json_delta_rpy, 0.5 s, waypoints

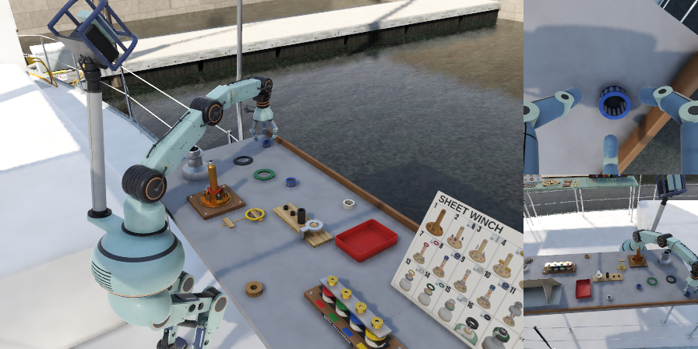R 659 7 54, 3 2 -100, 93 -37 2, 68, tips 0 -42 147, 37 21 147, -36 21 147. Base. Camera -860 -1242 941, 67 56 -49, 62 -78 -5

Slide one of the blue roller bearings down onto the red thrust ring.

{"arm": {"position": {"x": 8.2, "y": -6.7, "z": -4.3}, "rotation": {"roll": -0.2, "pitch": -0.7, "yaw": 0.0}, "thumb": {"thumb_x": 0.0, "thumb_y": -0.5, "thumb_z": 0.0}, "index": {"index_x": -0.1, "index_y": -0.2, "index_z": 0.1}, "middle": {"middle_x": -0.1, "middle_y": 0.4, "middle_z": 0.1}}, "base": {"forward": -0.1, "left": -0.2, "turn_left": 0.0}}
